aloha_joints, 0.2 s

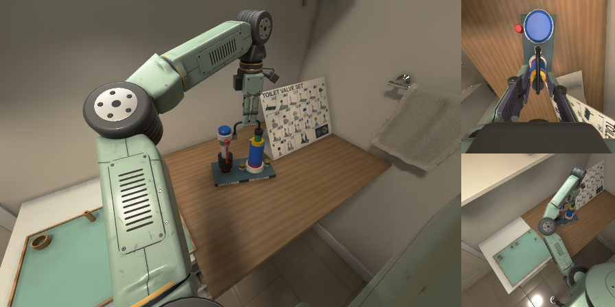R joints 0 118 82 72 65 105 32, 646 -366 1055, 0 0 -100, 94 -34 0, 30. Torso joints 603. Base. Camera 229 -44 1342, 65 -40 -64, -52 -85 0
[0.003, 2.057, 1.432, 1.264, 1.134, 1.828, 0.555, 0.25, 0.603, 0.000, 0.000, 0.000]

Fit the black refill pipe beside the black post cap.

[0.008, 2.088, 1.412, 1.232, 1.115, 1.865, 0.563, 0.25, 0.603, 0.000, 0.000, 0.000]
